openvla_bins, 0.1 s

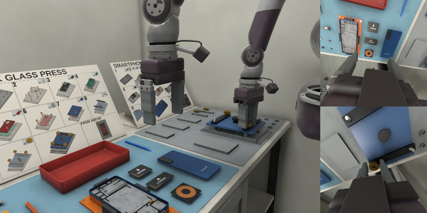R 294 56 775, 3 97 25, 82 -16 54, 36. L 10 15 523, 3 97 26, 65 -22 73, 88. Base. Camera 322, -4 -97 -25

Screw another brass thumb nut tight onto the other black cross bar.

128 128 128 127 90 117 98 128 128 128 128 128 128 240 128 128 128
